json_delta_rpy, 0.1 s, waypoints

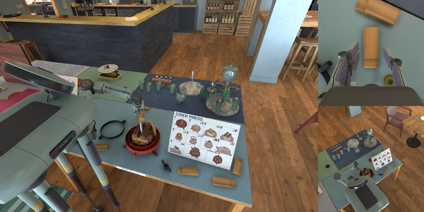R 666 -141 69, 37 17 -91, 42 -91 -1, 55. Base. Camera -268 -670 952, 73 28 -62, 33 -94 -4

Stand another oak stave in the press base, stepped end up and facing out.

{"arm": {"position": {"x": 2.6, "y": 0.2, "z": -5.9}, "rotation": {"roll": 0.9, "pitch": -3.4, "yaw": 0.0}}, "base": {"forward": -0.5, "left": -0.4, "turn_left": 0.0}}
